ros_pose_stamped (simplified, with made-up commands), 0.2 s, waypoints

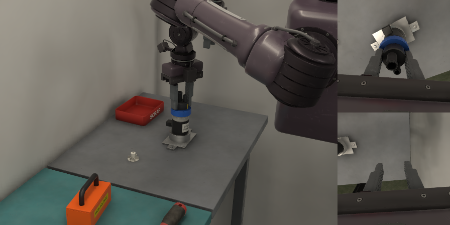R 445 -364 237, 0 0 -100, 0 -100 0, 38. L 441 -138 118, 0 0 -100, -51 -86 0, 38. Base. Camera -43 1059 668, 36 -84 -41, -91 -41 3
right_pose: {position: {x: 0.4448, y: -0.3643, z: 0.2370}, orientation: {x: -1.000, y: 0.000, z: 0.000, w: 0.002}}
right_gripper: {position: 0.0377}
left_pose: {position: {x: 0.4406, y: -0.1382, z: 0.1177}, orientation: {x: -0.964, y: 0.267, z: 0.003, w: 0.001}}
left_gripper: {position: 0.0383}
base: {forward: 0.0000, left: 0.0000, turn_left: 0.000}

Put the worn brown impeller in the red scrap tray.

left_pose: {position: {x: 0.4407, y: -0.1387, z: 0.1220}, orientation: {x: -0.964, y: 0.267, z: 0.002, w: 0.001}}
left_gripper: {position: 0.0286}
base: {forward: -0.0001, left: -0.0001, turn_left: 0.000}
